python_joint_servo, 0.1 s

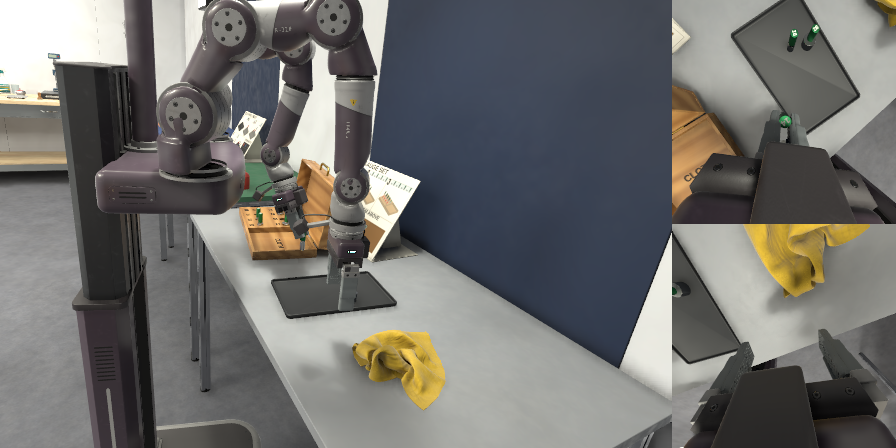R joints 16 27 40 108 2 5 -18, 338 -268 152, -1 0 -100, 1 -100 0, 94. L joints -17 22 58 116 -13 -40 -8, 311 76 141, 34 -26 -91, -60 -80 1, 14. Torso joints 900. Base. Camera 128 -992 562, 24 91 -34, 97 -22 9
right.servo_j([0.278, 0.480, 0.699, 1.885, 0.031, 0.084, -0.317])
right.gripper.move(0.094)
left.servo_j([-0.298, 0.385, 1.013, 2.017, -0.235, -0.703, -0.135])
left.gripper.move(0.014)
torso.move(0.900)
base.move(0.000, 0.000, 0.000)

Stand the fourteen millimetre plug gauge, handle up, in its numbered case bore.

right.servo_j([0.277, 0.485, 0.702, 1.882, 0.029, 0.076, -0.315])
left.servo_j([-0.011, 0.380, 1.071, 2.073, -0.274, -0.797, -0.255])
left.gripper.move(0.000)
torso.move(0.903)
